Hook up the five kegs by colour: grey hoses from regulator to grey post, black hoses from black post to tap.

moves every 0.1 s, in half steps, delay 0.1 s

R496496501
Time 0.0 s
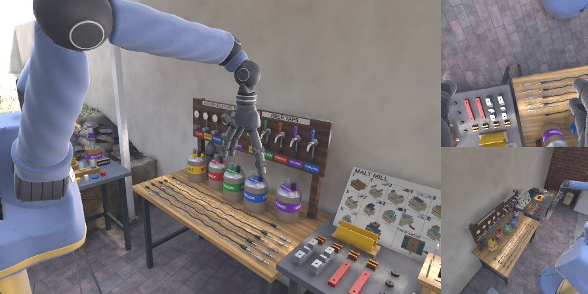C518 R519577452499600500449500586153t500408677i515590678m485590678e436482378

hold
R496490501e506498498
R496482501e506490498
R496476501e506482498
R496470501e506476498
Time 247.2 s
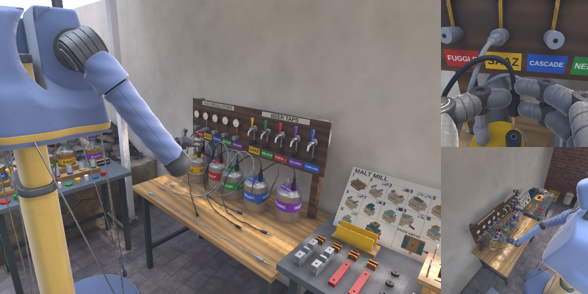C518 R465636699562518577578504437005t500485659i515509661m485515661e454611531

R495524497504498493500
R495524497t500519488i500483489
R498516499502500499500t500518489i500484490
R498510501e499500504
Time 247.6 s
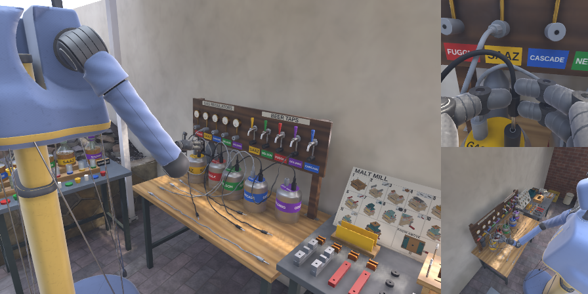C518 R465640698561514578578502438005t500485659i515509661m485515662e452612530

R498510501e501498504
Re501500502
Rt500519488i500483489
Rt500518489i500484490
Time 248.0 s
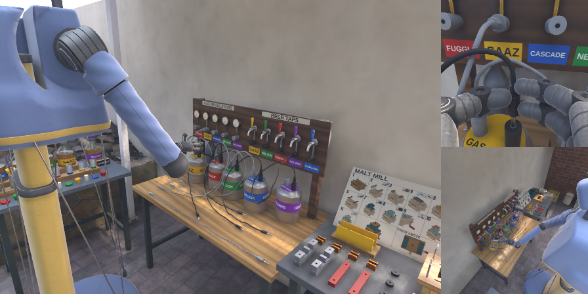C518 R465642699561514578578503438005t500485659i515509661m485515661e452612531

hold
hold
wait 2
R498496499
hold
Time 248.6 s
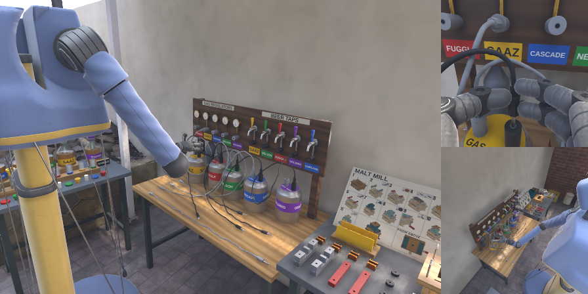C518 R465642699561514578578503438005t500485659i515509661m485515661e452612531

hold
hold
R496506499
R496516499
R498520499
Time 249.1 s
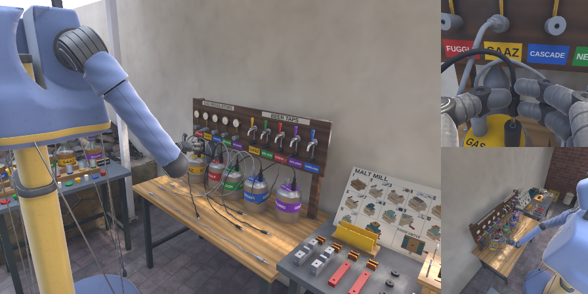C518 R465642698561514578578503438005t500485659i515509661m485515661e452612530

R498524499t500519488i500483490m500483490
R498526499t500521486i500481488m500481489e495502504
R498526499t500523484i500479486m500479487e497500505
R498528501t500524483i500478486e497504503
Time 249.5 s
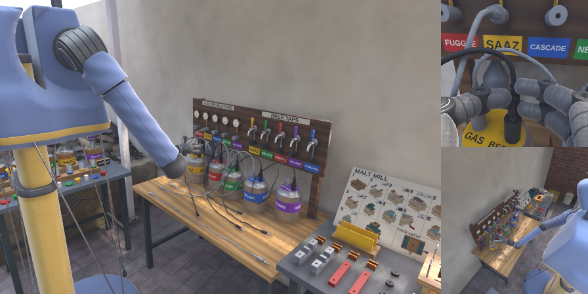C518 R465645698561513578578503438005t500485659i515509661m485515661e450613531

R498522501
Rm500478487
hold
R496504499
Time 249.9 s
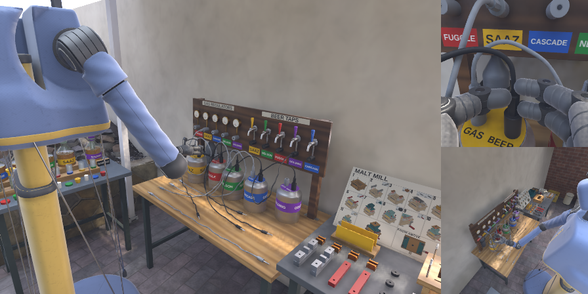C518 R465648698561514578578503438005t500485659i515509661m485515661e450613531

R496500499
hold
R498498499
hold
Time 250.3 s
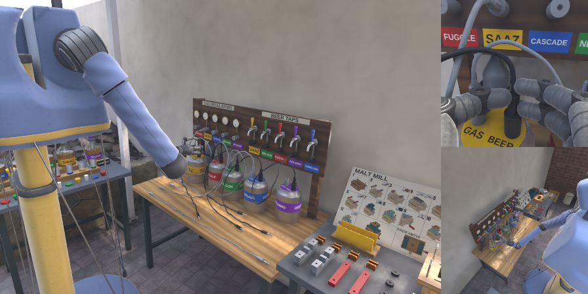C518 R465648698561514578578503438005t500485659i515509661m485515661e450614531

hold
R496496501t500522484i500481487m500481487
R496494501t500511492i500493493m500491493
R496492501t500497499i500507498m500503498
R498488501t500492501i500513499m500507499
R498480499t500491500i500513499m500508499
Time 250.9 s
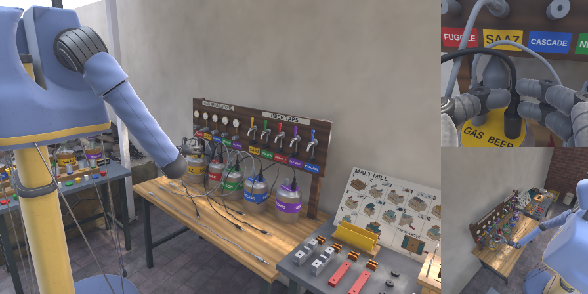C518 R465648698561514578578503438009t500483658i515512660m485515660e450614531

R496474499i500509500
R496470501t500498499i500503500m500502500e511492503
R499470502e514490504
R498480501t500501500
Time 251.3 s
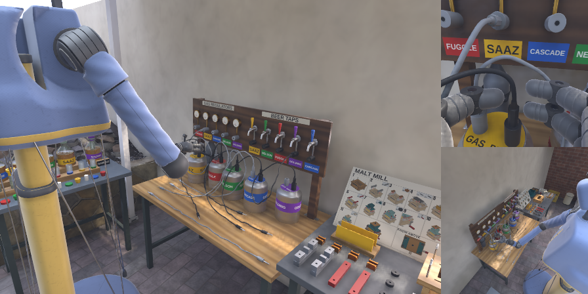C518 R465642698561514578578503438024t500476658i515522660m485522660e451613530

hold
hold
hold
R475496474
R450494446e490512461
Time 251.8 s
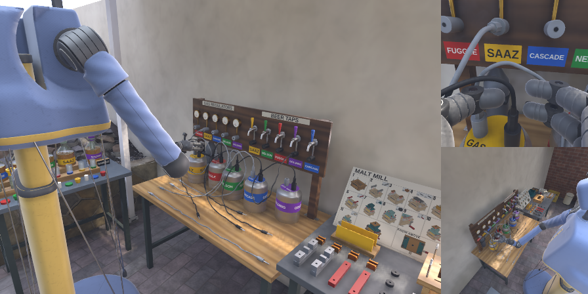C518 R465640698561514578578503438023t500477659i515522660m485522660e452612530

R436494425498500501500e491512448
R433492418497496503500e496508437
R435494403486488510500e520492408
R444494396475482516500e546472388
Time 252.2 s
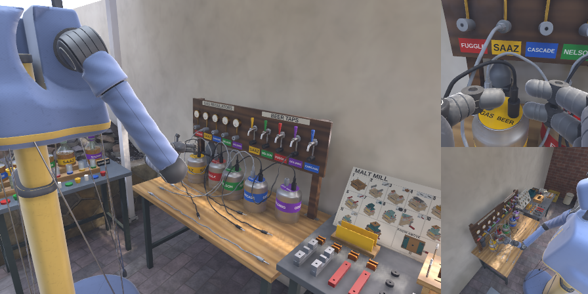C518 R453640683560517578579503439023t500477659i515522660m485522660e451614518

R467504403470476517500e550462374
R489512416468474518500e563444377
R501518427468476518500
R509520439471478515500
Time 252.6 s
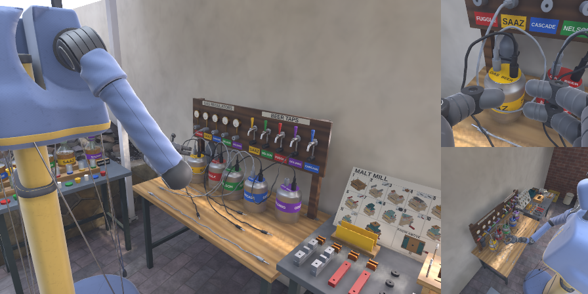C518 R445641662544540580587502451023t500477659i515522660m485522660e461607493

R513522446472478511500
R511524447472480511500e568420448
R517524445472480511500e563420460
R519528444471480509500e556428473
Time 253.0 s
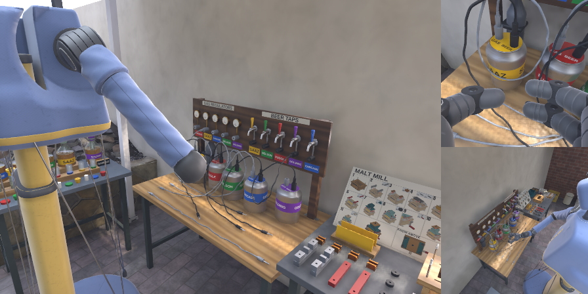C518 R447647649528560575593501464023t500477659i515522660m485522660e475592480

R521530446469480509500
R524532443467478508500
R529538435462474507500e548440513
R531544428458472506500e550440527
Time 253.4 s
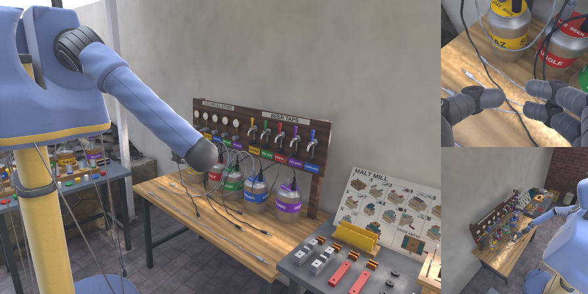C518 R452654636514575564598500479023t500477659i515522660m485522660e484579476

R533546421453472504500e541456538
R533548417450470500500e520486544
R537552414447468497500e517494556
R534554412446468495500
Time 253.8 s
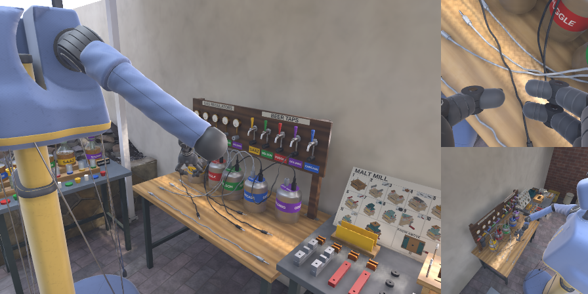C518 R459665618502592539600498500023t500477659i515522660m485522660e491571480

R534556412447466491500
R532560413448466486500e519490584
R529572422452470485500e518488588
R525584432458474485500e511496584
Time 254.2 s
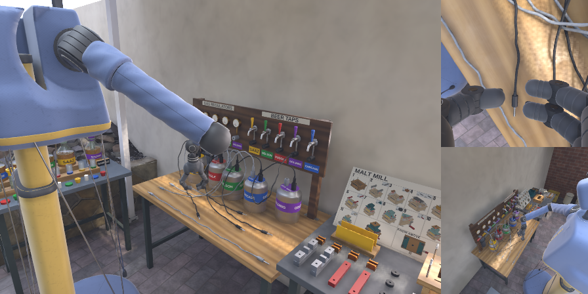C518 R466679598502600504596497527023t500477659i515522660m485522660e495569494

R516582456474484489500e506496567
R509570481488492493500e503498545
R503538495495498497500e499502523
R498512499
